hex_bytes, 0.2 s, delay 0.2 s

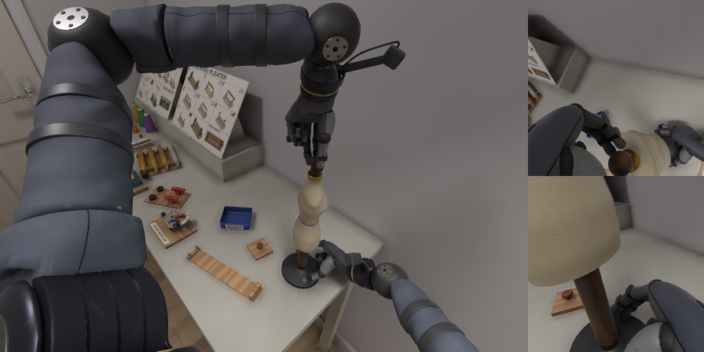R 109 614 418, -75 66 5, -2 -9 100, 66, tips 20 6 125, 24 87 125, 8 87 125, -10 41 64, -21 39 58. L 101 276 418, 4 94 -34, 10 -34 -94, 32, tips 15 -23 124, 23 -70 126, 7 -70 125, -10 -40 66, -21 -39 59. Base. Head 45 37. Camera 1439, 0 60 80, 100 0 0

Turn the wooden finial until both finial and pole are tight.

80080080080080080055C8008008008008008008008008008008008008008008007F68017FB7F7A0B2A7AAE800800800800800800800800800800800800800800800800800800800800
